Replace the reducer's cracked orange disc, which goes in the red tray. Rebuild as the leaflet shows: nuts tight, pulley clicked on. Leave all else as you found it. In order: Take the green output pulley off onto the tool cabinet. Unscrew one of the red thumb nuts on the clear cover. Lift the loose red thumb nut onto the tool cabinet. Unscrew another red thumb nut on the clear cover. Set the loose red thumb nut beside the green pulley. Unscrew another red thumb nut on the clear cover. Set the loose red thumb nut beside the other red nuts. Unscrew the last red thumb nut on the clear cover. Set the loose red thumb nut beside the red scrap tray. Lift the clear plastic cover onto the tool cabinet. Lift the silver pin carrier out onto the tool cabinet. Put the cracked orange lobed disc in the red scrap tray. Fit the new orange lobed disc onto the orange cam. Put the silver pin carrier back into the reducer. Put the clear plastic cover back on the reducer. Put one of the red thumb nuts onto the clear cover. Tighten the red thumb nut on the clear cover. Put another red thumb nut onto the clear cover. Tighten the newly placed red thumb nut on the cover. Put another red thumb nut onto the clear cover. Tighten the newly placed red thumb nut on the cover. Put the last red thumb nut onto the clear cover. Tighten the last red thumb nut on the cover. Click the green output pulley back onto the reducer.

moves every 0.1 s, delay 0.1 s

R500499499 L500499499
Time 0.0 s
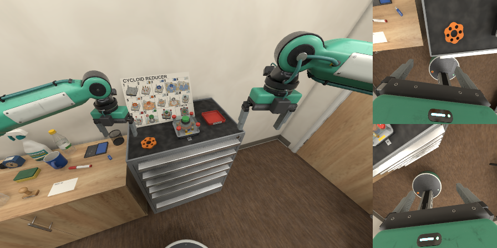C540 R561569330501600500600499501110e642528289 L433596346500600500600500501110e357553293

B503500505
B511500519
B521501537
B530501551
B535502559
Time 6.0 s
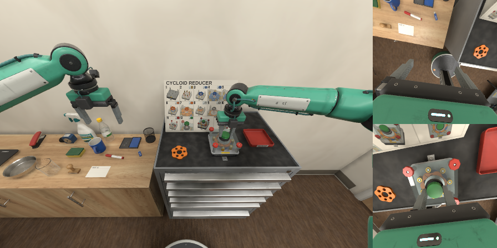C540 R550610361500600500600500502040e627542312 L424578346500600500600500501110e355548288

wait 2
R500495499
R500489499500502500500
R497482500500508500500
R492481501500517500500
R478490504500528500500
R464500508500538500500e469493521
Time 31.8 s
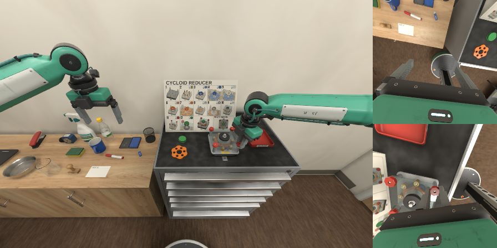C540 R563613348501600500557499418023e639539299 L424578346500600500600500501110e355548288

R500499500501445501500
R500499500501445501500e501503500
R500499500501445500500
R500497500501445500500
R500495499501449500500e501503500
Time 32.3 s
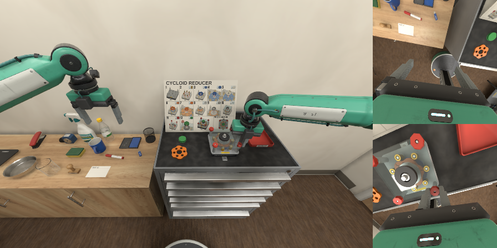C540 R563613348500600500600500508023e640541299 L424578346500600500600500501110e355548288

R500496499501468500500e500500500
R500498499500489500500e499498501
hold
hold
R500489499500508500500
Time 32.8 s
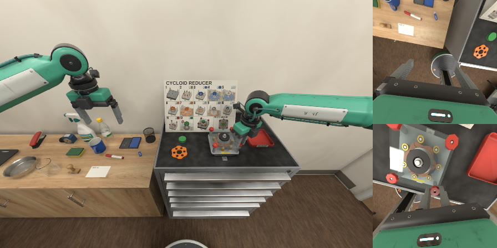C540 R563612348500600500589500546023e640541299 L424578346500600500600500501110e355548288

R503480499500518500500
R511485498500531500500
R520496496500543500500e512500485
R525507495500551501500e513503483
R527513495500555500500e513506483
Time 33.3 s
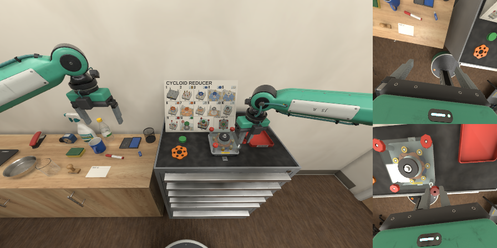C540 R569607347500600500600500492023e645540292 L424578346500600500600500501110e355548288

R526517495499556500500e512509485
R524519496499555500500e511509486
R523521496500555500500e510510487
R522521496500556500500e509511488
R520523496500556500500e507509490
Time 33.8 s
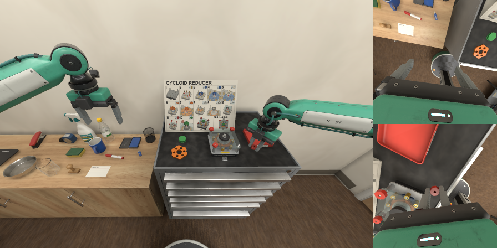C540 R583618345500600500542500409023e651545284 L424578346500600500600500501110e355548288

R517525496500554500500e505509493
R512524497500548500500e502509498
R506522499500539500500e500506502
R502516499500522500500e499506504
R500509499500507500500e500504502
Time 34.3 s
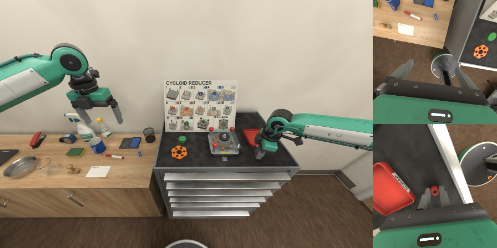C540 R589630344500600500458500409023e652549282 L424578346500600500600500501110e355548288

R500503499e499501503
hold
hold
hold
R500499499
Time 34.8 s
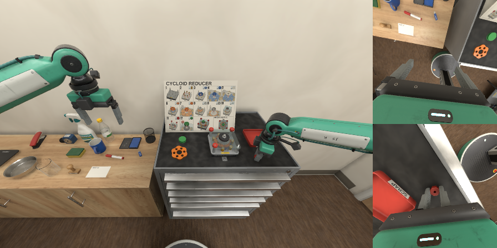C540 R590633345500600500456500410023e652550282 L424578346500600500600500501110e355549288

hold
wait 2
R500499499500500500510
R500499499500500500508
hold
R499497499500501500500
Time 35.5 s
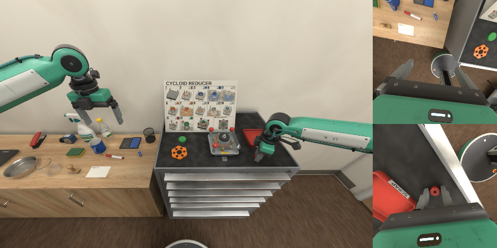C540 R590633344500600500456500410031e652550282 L424578346500600500600500501110e355549288

R499488499500504500500
R498478500500509500500
R490470505500522500500
R479466511500535500503
R468464517500546500500e479477529
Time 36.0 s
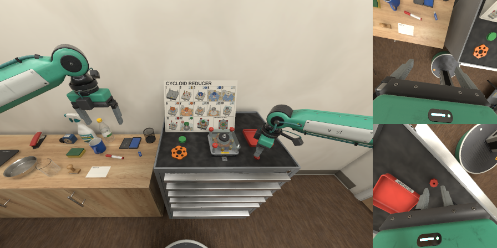C540 R585620347500600500429500429034e650546285 L424578346500600500600500501110e354549288

R460465522499552500500e472473536
R458470523499551500500e469477537
R458478522500548500500e468482535
R455484524500550500500e462482537
R451488526500553500500e455483539
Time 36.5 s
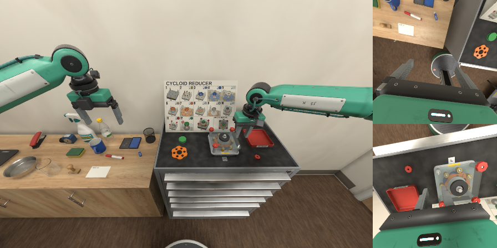C540 R562606360500600500401500517034e633534304 L424578346500600500600500501110e355549288

R448491528500555500500e451485538
R449493528500554501500e450488534
R457498523500546501500e456492527
R468504517500535501500e465497520
R483509509500523500500e479502513
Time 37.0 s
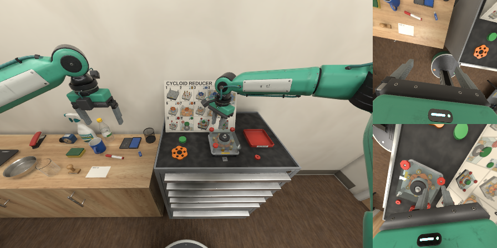C540 R538604374500600500452500588034e610528319 L424579345500600500600500501110e355549288

R495511503500512500500
R500507500501505501500
R501503499
R501500498500500500500
hold
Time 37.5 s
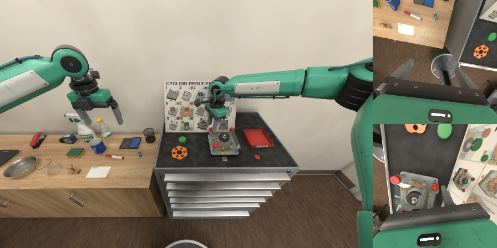C540 R536608375500600500462500593034e607529321 L424579345500600500600500501110e355549288

hold
hold
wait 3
R502499499
hold
hold
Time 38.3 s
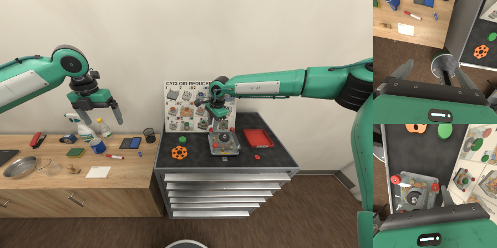C540 R537608375500600500462500592034e608529321 L424579345500600500600500501110e355549288

hold
R501506499
R501512499
R501512499500499500500
R501509500
R501505499
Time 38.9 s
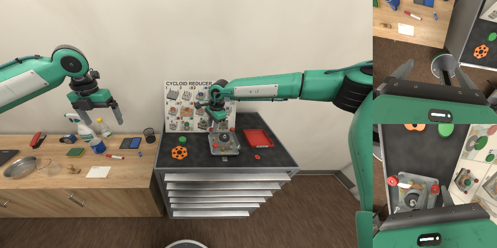C540 R537613375500600500461500592034e607532322 L424579345500600500600500501110e355549288

R501502498
hold
R501500499
R501500499500500500478
hold
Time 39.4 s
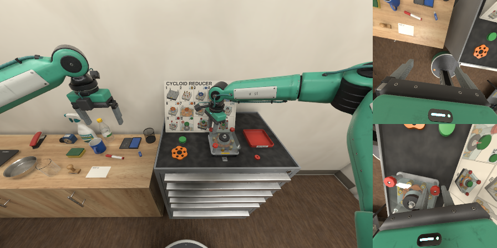C540 R537614375500600500461500592030e608532322 L424579345500600500600500501110e355549288

R500499499
hold
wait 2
R501499498501475500500
R501499498501450500500
R501499498501441500500e502510502
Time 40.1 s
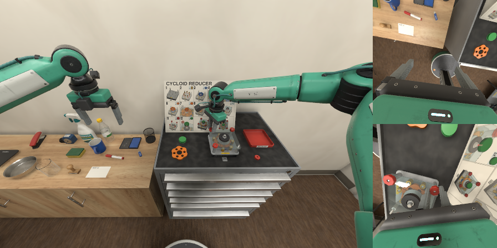C540 R537614375500600500439500579023e608534322 L424579345500600500600500501110e355549287

R501499498501441501500
R501499498501440501500
R501498498501440501500
R502498498501440501500e502508501
R502498497501440501500
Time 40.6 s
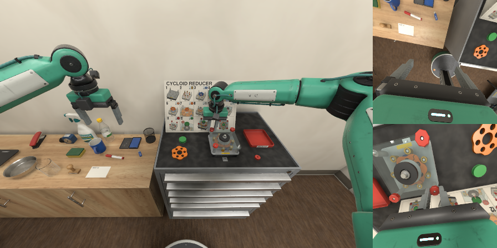C540 R537614375500600500402500480023e610538323 L424579345500600500600500501110e355549287

R502498498501440500500
R503498498501440500500
R503498498501441500500e501507501
R503498498501441500500
R503498498501440500500
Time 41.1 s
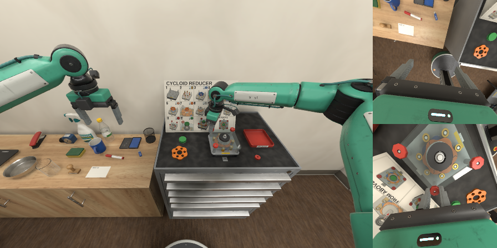C540 R536614375500600500475500403023e611543323 L424579345500600500600500501110e355549287

R503498499501440500500e501507501
R503498499501440500500
R503498499502440500500
R503498500502441501500e501504500
R503498500501441501500
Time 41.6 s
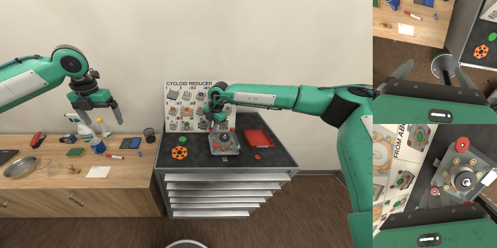C540 R536614375500600500577500436023e612546323 L424579345500600500600500501110e355549288

R503498500502440500500
R503498500502441500500
R502498500502444501500
R502498500501449501500e499503501
R502498500501468500500
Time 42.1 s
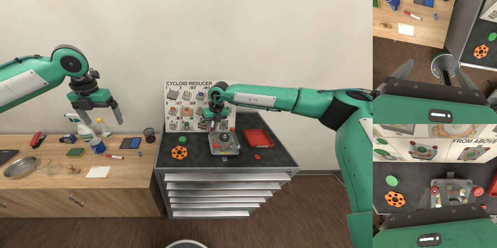C540 R537614375500600500592500538023e613549323 L424579345500600500600500501110e355549288

R502498500501488500513
R502498500501497500500
hold
hold
R500500499500504500500
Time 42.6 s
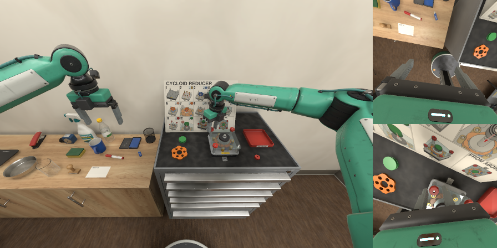C540 R537613376500600500583500556036e613548323 L424578345500600500600500501110e355549288

R500500499500525500500
R501500499499547500500
R501499499499557501500e497495501
R501499499500559500500
R500498498500559500500
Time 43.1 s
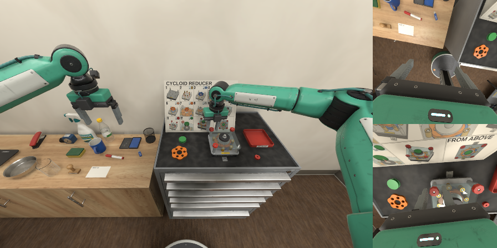C540 R537614376500600500599500489036e612546323 L424578345500600500600500501110e355549288

R500499498499559500500
R501499499499559500500
R501499499500559500500e496493501
R500499499500559501500
R500499499500559501500
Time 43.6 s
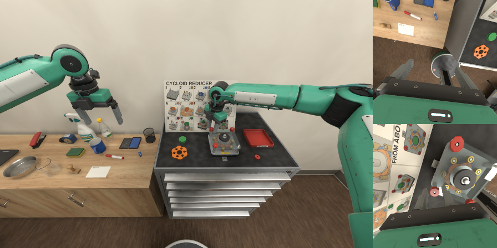C540 R537614375500600500533500406036e612544323 L424579345500600500600500501110e355549288

R501499499499560500500
R501499499499559500500e495492501
R501499499499559500500
R501499499500559500500
R501499498500559500500
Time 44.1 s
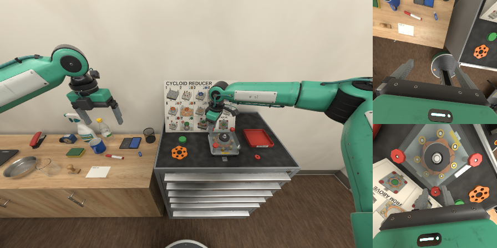C540 R537613376500600500429500430036e611540323 L424579345500600500600500501110e355549288

R501499498499559500500e495493501
R501499499499560500500
R500499500500559500500
R500500499499559500500e494493501
R500499498499559500500
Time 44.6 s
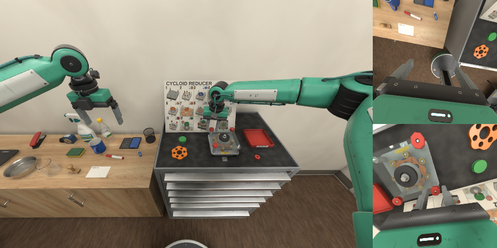C540 R537614376500600500406500533036e609536323 L424579345500600500600500501110e355549288

R501499499500559500500
R501499499500559500500e494490500
R501499499499559500500
R501499498499556500500
R501499499500540500500
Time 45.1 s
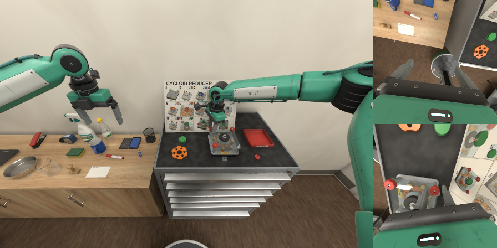C540 R537614376500600500489500599036e607530322 L424578345500600500600500501110e355549288

R501499499500522500476
R501499499500509500500
R501499499500503500500
hold
hold
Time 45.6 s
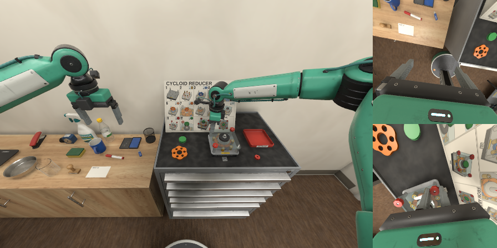C540 R537614376500600500520500598023e606529322 L424579345500600500600500501110e355549288

hold
R501499499500475500500
R501499499500450500500e502509502
R501499499501441500500
R501499499501441500500
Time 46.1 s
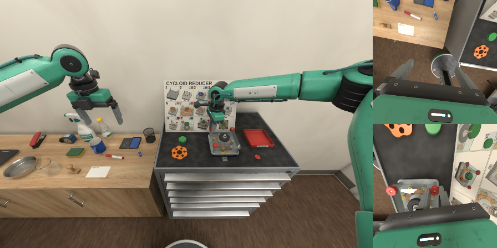C540 R537613376500600500461500592023e608532322 L424578345500600500600500501110e355549288

R501499498501441501500
R501499498501441501500e503510502
R501499498501440501500
R501499498501440501500
R501499498501441501500
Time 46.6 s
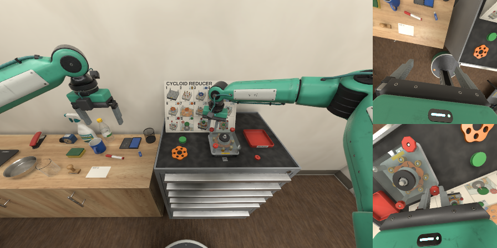C540 R537614376501600500400501505023e610538323 L424579345500600500600500501110e355549287

R502499498501441501500e502509501
R502499498501441501500
R502499498501441501500
R503499498501441501500e503507500
R503499498501441500500
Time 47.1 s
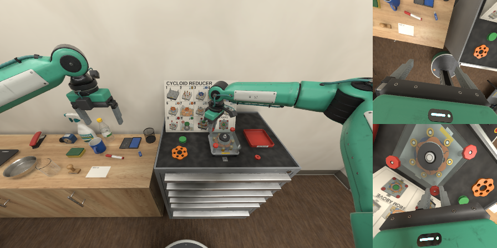C540 R536614375500600500452500412023e611542323 L424579345500600500600500501110e355549288

R503499498501441500500
R503499499501440500500
R503499499501440500500e500505501
R503499499502441500500
R503499499502441500500
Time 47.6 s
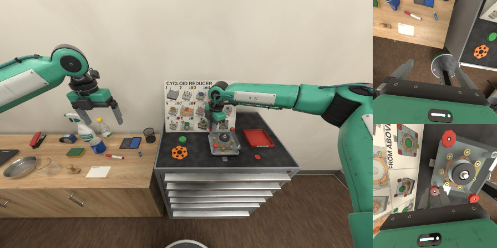C540 R536614375500600500559500419023e612545323 L424579345500600500600500501110e355549288

R503499500502441500500
R503499500501441500500e499503501
R503499500501441501500
R502499500502441501500
R502498500502444501500
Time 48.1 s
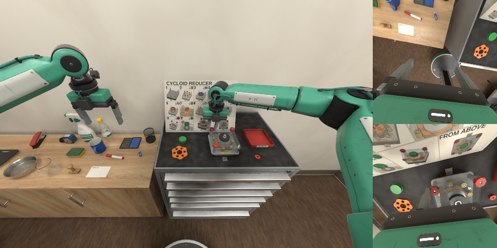C540 R537613375500600500598500518023e613548324 L424579345500600500600500501110e355549288

R502498500501460501500
R502499500501478500513
R502499500501491500500
hold
hold
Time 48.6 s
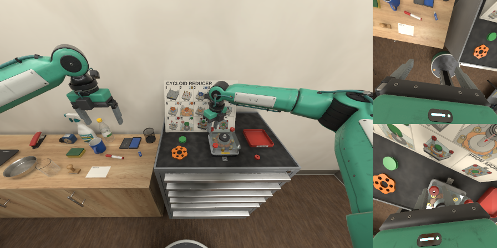C540 R537613376500600500583500556036e613549323 L424578345500600500600500501110e355549288

R500499499500504501500
R500498499500525500500e497495501
R500499499499547500500
R500499498499557500500
R501500498499559500500
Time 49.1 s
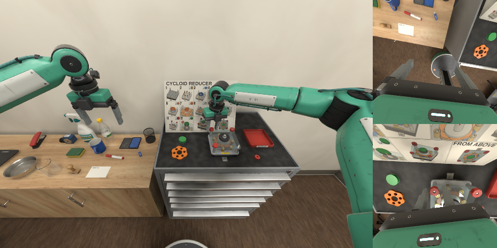C540 R537613376500600500600500500036e613548323 L424579345500600500600500501110e355549288

R501499499500559500500e498494500
R501499499500559500500
R500499499499559500500
R500499499499560500500e498495500
R501499499500560500500
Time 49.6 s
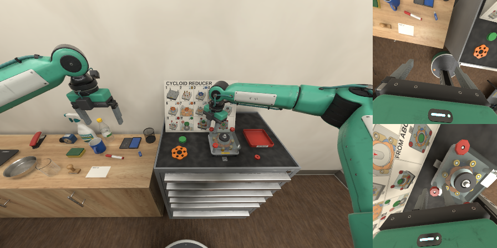C540 R537613376500600500543500410036e612544323 L424578345500600500600500501110e355549288

R501499498500559500500
R501499499499559501500e498495500
R501499499499559501500
R501499499499559500500
R500499499500559500500e495492501
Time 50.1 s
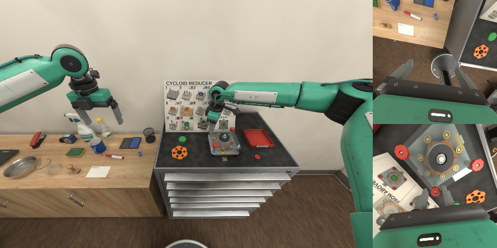C540 R537613376500600500437500422036e611541323 L424578345500600500600500501110e355549288

R501499499500559500500
R501499498499559500500
R501499499499559500500
R500499499499559500500e494492501
R500500499499559500500
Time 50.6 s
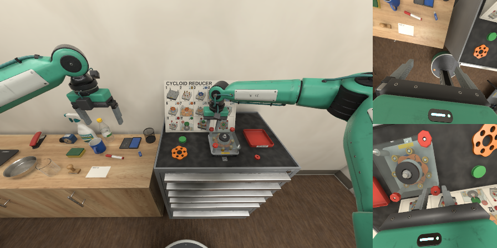C540 R537613376500600500403500523036e610537322 L424578345500600500600500501110e355549288

R501499499499559500500
R501499499499559500500
R501499498499559500500e493489500
R501499498499560499500
R500499499500556500500
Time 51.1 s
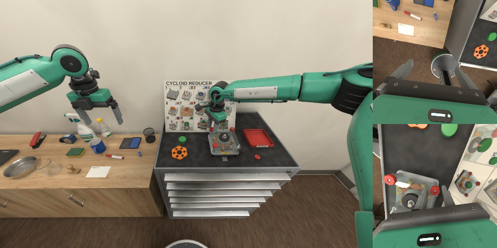C540 R537613375500600500479500598036e607531322 L424578345500600500600500501110e355549288

R500499499500540500500
R501499499500522500476
R501499499500509500500
hold
hold
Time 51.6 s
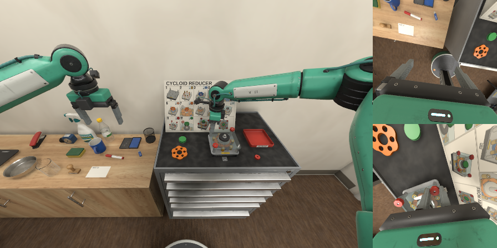C540 R537613376500600500519500598023e606529322 L424578345500600500600500501110e355549288

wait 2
R501499499500475500500
R501499499500450500500
R501499499501442500500
R501499499501441500500e501510503
R501499499501441500500
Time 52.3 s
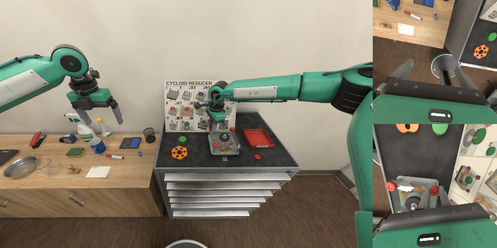C540 R537613375500600500451500587023e608533322 L424578345500600500600500501110e355548288

R501499498501441500500
R501499498501441501500
R501499498501441501500e503509501
R502499498501441501500
R502499498501440501500
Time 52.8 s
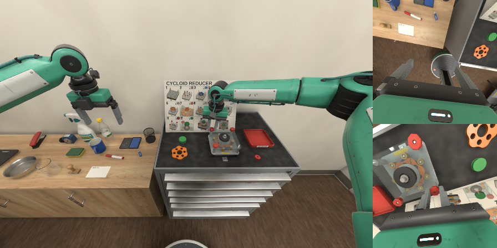C540 R537613375501600500400501494023e610538323 L424579345500600500600500501110e355549287

R502499498501440501500e502508501
R502499498501441501500
R502499498501441501500
R503499498501441501500
R503499499501441500500e502506500
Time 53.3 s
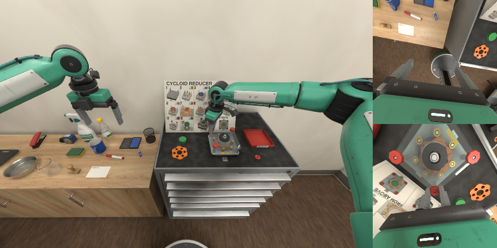C540 R536613375500600500463500407023e612543323 L424579345500600500600500501110e355549288

R503499499501441500500
R503499499501441500500
R503499499501441500500
R503499499502441500500e501504500
R503499499502441500500
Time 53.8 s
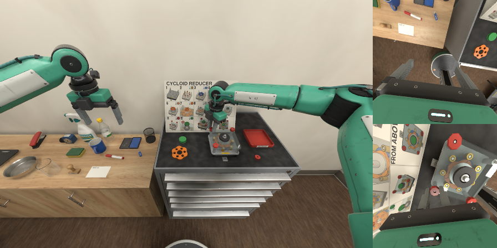C540 R537613375500600499567499426023e612546323 L424579345500600500600500501110e355549288

R503499500502441500500
R502499500501441500500e500506501
R502499500501441501500
R502499500501444501500
R502499500501460501500e500501500
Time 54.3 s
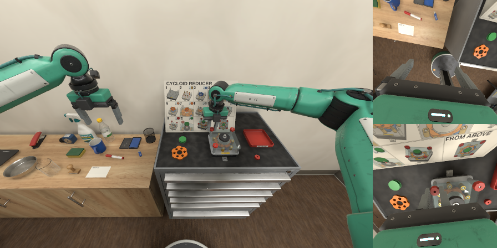C540 R537613375500600499596500528023e613549324 L424579345500600500600500501110e355549288

R502499500501478501513
R502499500501490500500
hold
hold
R500499498500505501500
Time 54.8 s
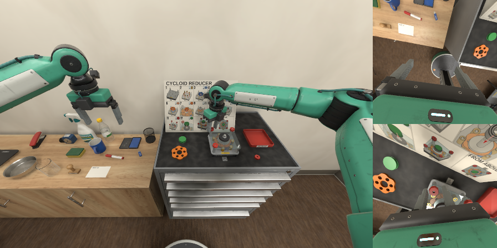C540 R537613376500600500583500556036e612548323 L424578345500600500600500501110e355549288

R500499498500525500500
R501499498500547500500
R501499499499557500500
R501499499499559500500e497495501
R500499499500560500500
